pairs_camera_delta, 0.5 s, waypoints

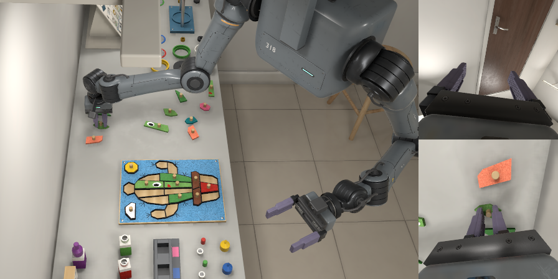R -402 -63 1934, -8 65 75, -99 4 -13, 21. L 177 216 1253, -87 35 -35, 49 69 -54, 94. Base. Camera 1470, 8 -65 -75

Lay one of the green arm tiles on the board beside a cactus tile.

R: position x=+1 y=-13 z=-14 grip=-21 | base forward=+0 left=+0 turn_left=+0.0
